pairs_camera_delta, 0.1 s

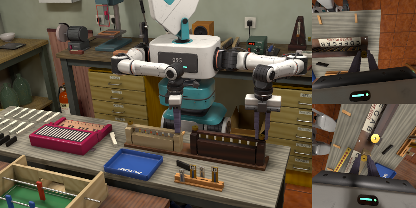R 94 104 1668, 8 91 41, -14 42 -90, 24. L 414 124 1517, 8 91 41, 94 6 -32, 24. Base. Camera 906, -8 -91 -41

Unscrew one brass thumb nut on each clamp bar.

R: position x=+0 y=+0 z=+0 rotation rx=-2.1 ry=-24.5 rz=-11.1 grip=-23 | L: position x=+0 y=+0 z=+0 rotation rx=-2.1 ry=-24.5 rz=-11.1 grip=-24 | base forward=+0 left=+0 turn_left=+0.0
